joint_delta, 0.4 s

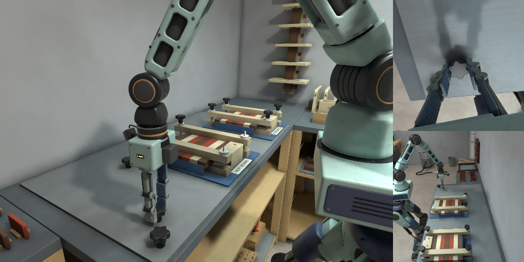R joints -33 36 -10 115 12 30 14, 429 180 44, 0 0 -100, 0 -100 0, 35. Torso joints 365. Base. Camera 147 590 401, 38 -87 -32, -92 -40 0

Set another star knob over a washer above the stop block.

R503485499506496508496465 B500500500
